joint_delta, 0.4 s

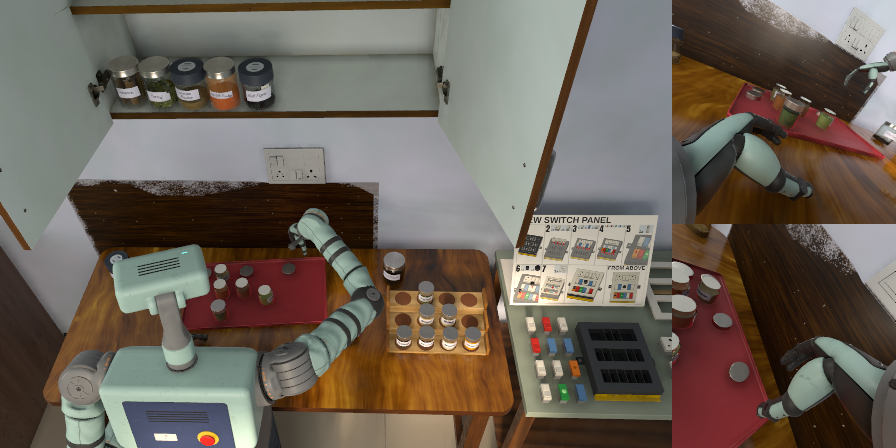R joints 70 53 -40 85 92 -80 29, 644 -193 887, -1 -1 -100, 83 55 -1, 58, tips 12 4 105, 18 75 105, 3 74 105. L joints -21 11 -15 128 61 -34 34, 347 83 749, 24 -91 -34, -97 -26 0, 66, tips 13 0 105, 18 -79 106, 3 -78 105. Torso joints 166. Base. Camera -560 -408 2267, 68 5 -73, 4 -100 -4

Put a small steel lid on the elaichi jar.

R514377496336528543247501t500500500i500500500m500501500 L499501499501501501499501i500500500m500500500 B500500500
